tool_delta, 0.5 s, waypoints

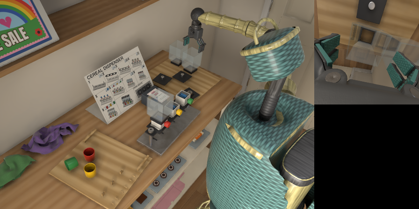R 273 1039 1705, 0 100 -1, -73 1 69, 112. Base. Camera 1229, 2 67 74, 100 -3 0

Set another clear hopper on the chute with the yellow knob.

R500501557499500500500 B500500500
